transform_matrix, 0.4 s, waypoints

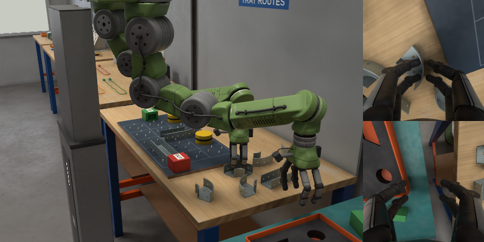R 378 -557 910, 0 0 -100, 14 99 0, 69, tips 18 -43 146, 18 43 146, -18 43 146, -18 -43 147. L 394 -218 853, 0 0 -100, 45 89 0, 11, tips 18 14 145, 18 -13 144, -18 -13 145, -18 13 144. Base. Camera -325 -1295 1475, 39 86 -34, 91 -42 -2
right matrix: -0.990 0.140 0.001 0.378 0.140 0.990 0.000 -0.557 -0.001 0.000 -1.000 0.910; gripper: 0.069; thumb: 0.018 -0.043 0.146; index: 0.018 0.043 0.146; middle: -0.018 0.043 0.146; ring: -0.018 -0.043 0.147
left matrix: -0.891 0.453 0.001 0.394 0.453 0.891 0.003 -0.218 0.000 0.003 -1.000 0.853; gripper: 0.011; thumb: 0.018 0.014 0.145; index: 0.018 -0.013 0.144; middle: -0.018 -0.013 0.145; ring: -0.018 0.013 0.144
base: 0.000 0.000 0.000

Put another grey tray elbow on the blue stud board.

right gripper: 0.070; middle: -0.018 0.043 0.147
left matrix: -0.891 0.453 0.003 0.394 0.453 0.891 -0.001 -0.218 -0.003 0.000 -1.000 0.847; gripper: 0.005; thumb: 0.018 0.009 0.146; index: 0.018 -0.011 0.146; middle: -0.018 -0.017 0.147; ring: -0.018 0.010 0.146
